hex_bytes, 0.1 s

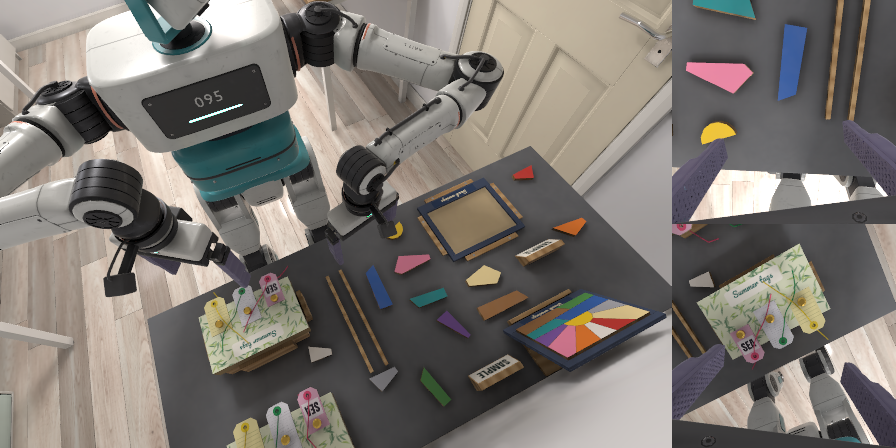R -277 549 206, 0 100 1, -98 0 20, 128. L 1 689 324, 0 100 0, -81 0 -59, 128. Base. Camera 1598, -8 88 47, 100 9 0

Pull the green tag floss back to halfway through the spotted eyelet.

done
